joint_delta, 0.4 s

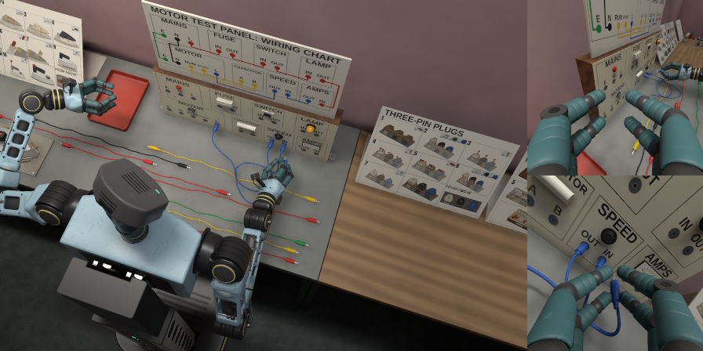R joints -30 7 0 131 -12 -24 65, 479 -256 85, 98 -4 -20, 11 -73 68, 3, tips 18 -10 131, 19 10 131, -19 12 132, -19 -11 132. L joints -16 54 35 120 116 -64 43, 448 287 270, 55 -78 -29, -82 -58 0, 22, tips 19 19 131, 19 -19 131, -19 -20 131, -19 19 131. Torso joints 662. Base. Camera -225 -390 1682, 38 10 -92, 32 -95 2

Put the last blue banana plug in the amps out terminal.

R575384547396381543493500i500501500m500481491r500518492 L500500501501500500501501t500500500i500500500m500500500r500500500 B500500500
